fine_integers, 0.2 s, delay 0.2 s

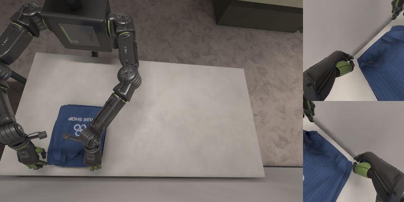R 683 -138 935, -13 -2 -99, 98 12 -13, 20, tips 19 70 109, 21 105 124, 4 106 125, -13 107 121, -28 104 102. L 685 111 933, -15 2 -99, -98 14 15, 15, tips 19 -74 108, 21 -102 125, 4 -106 125, -13 -107 122, -28 -104 102. Base. Camera 644 323 1740, -31 9 -95, -3 99 10
68314,-13765,93494,-20271,-22866,1527,2027,1926,7041,10875,2087,10502,12445,402,10634,12525,-1279,10697,12117,-2786,10445,10210,68471,11123,93323,19878,-22994,-1694,1536,1905,-7366,10775,2091,-10213,12536,407,-10591,12510,-1283,-10678,12172,-2821,-10436,10218,0,0,0

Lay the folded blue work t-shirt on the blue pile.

68937,-14009,95615,-20645,-23268,602,1983,1925,7042,10875,2095,10611,12404,410,10597,12534,-1286,10702,12113,-2769,10412,10261,69120,11387,95506,20268,-23441,-755,1530,1905,-7281,10794,2106,-10561,12382,412,-10595,12505,-1291,-10697,12167,-2834,-10458,10228,-3,5,-2
